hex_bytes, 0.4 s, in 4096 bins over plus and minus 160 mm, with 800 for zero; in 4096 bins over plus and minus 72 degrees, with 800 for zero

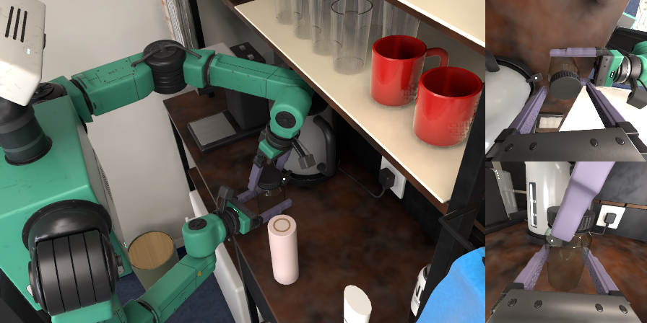R -14 812 747, 74 21 64, 65 0 -76, 68. L -31 738 743, -27 94 18, -72 -8 -69, 80. Camera 864, -8 68 73, 99 12 0

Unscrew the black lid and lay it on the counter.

8007FC80080080080047582D8037A686198C803000
